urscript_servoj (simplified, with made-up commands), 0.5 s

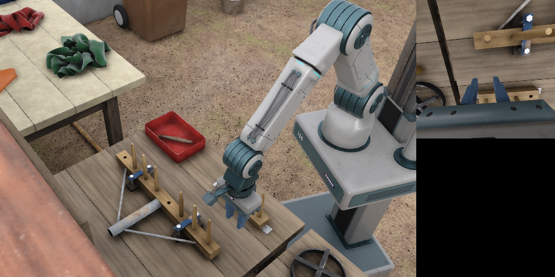R joints -29 32 -3 104 3 45 1, 510 228 87, -1 0 -100, 40 -92 -1, 30. Torso joints 480. Camera 785 788 963, -23 -68 -69, -96 29 4
servoj([-0.5069, 0.5555, -0.0552, 1.8071, 0.0514, 0.7843, 0.0124])
rq_move(185)
set_torso([0.480])

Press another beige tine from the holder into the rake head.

servoj([-0.5312, 0.4227, -0.0476, 2.1194, 0.0474, 0.6085, 0.0366])
